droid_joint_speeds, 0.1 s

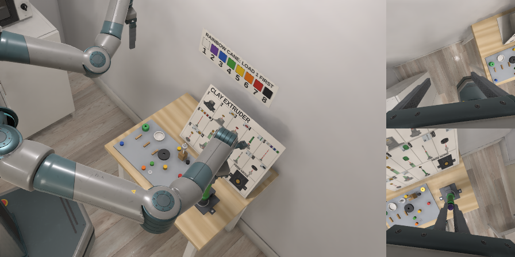R joints 79 50 -89 78 -95 82 -134, 678 -424 211, -1 0 -100, -31 -95 0, 17. L joints 66 -23 51 87 -64 -115 -50, 675 308 310, 0 0 -100, 0 -100 0, 128. Torso joints 807. Base. Camera 146 -857 1434, 39 44 -81, 85 -51 13

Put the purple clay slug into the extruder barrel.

[-0.05, 0.00, -0.01, -0.02, -0.02, -0.05, -0.02, 0.89, 0.00, 0.00, 0.00, 0.00, 0.00, 0.00, 0.00, 0.00, 0.000, 0.000, 0.000, 0.00]
